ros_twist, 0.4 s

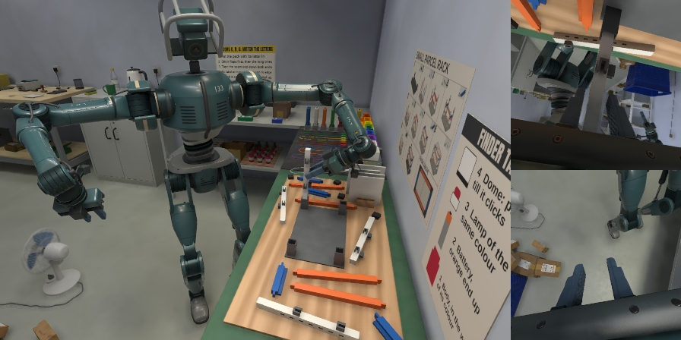R 322 -413 145, -48 16 -87, 21 98 6, 33. L 394 297 165, -54 -62 -57, 76 -65 -1, 33. Base. Camera 1172 -236 645, -83 34 -45, 39 92 -3

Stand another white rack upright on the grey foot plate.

right_twist: {linear: {x: 0.000, y: 0.000, z: 0.000}, angular: {x: 0.00, y: 0.00, z: 0.00}}
right_gripper: {position: 0.033}
left_twist: {linear: {x: 0.090, y: 0.047, z: 0.072}, angular: {x: 0.03, y: -0.03, z: 0.11}}
left_gripper: {position: 0.033}
cmd_vel: {linear: {x: 0.000, y: 0.000}, angular: {z: 0.000}}
